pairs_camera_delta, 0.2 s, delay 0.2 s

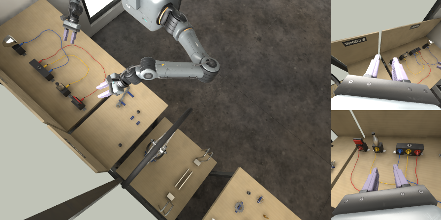R -659 -476 1366, -36 88 31, -93 -38 0, 42. L -320 -91 992, -86 33 40, -24 -94 25, 36. Base. Camera 1458, 11 -28 -95

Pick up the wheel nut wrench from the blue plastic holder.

R: position x=+0 y=+1 z=+0 | L: position x=+1 y=+1 z=+0 | base forward=-9 left=-89 turn_left=+0.0
